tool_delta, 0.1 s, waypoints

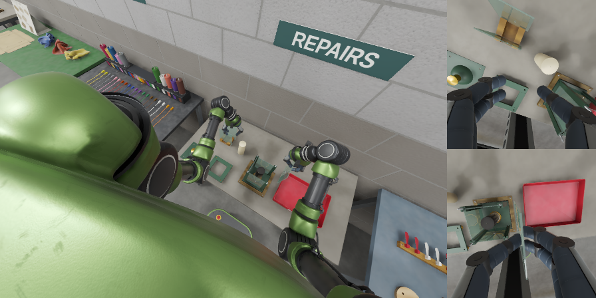R 332 672 271, 12 99 2, 83 -8 -55, 0, tips 0 -6 144, 12 7 146, -12 7 146. L 54 768 532, 0 100 0, 97 0 -25, 46, tips 0 32 145, 12 -31 146, -12 -30 146. Base. Camera 1018, 0 88 48, 100 0 0

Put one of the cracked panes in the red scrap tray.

R493581557471501501500t500532476i500471482m500471482 L500500500500500500499t500500499i500501500m500500500 B500500500
